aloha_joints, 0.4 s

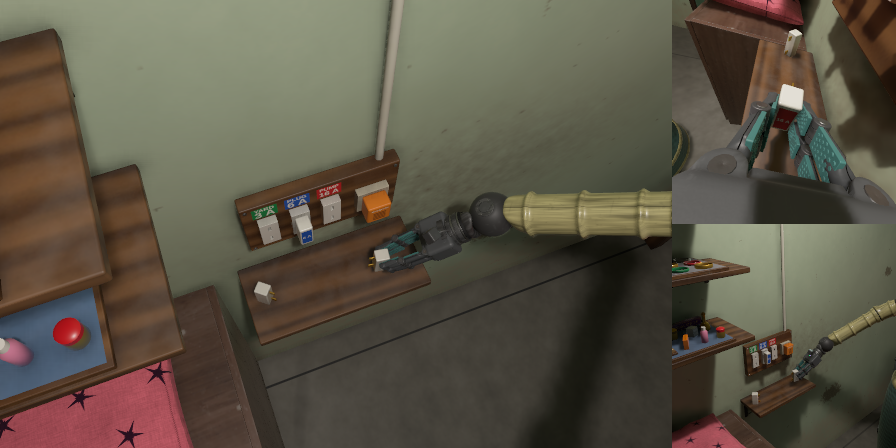R joints 138 59 20 112 0 -25 87, 726 -282 81, 36 75 -56, 90 -43 0, 25. Torso joints 555. Base. Camera 427 83 1177, 35 -26 -90, -60 -80 0
[2.400, 1.031, 0.357, 1.953, 0.003, -0.432, 1.515, 0.22, 0.555, 0.000, 0.000, 0.000]

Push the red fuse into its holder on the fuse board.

[2.522, 0.966, 0.292, 2.108, 0.115, -0.057, 1.671, 0.00, 0.555, 0.000, 0.000, 0.000]
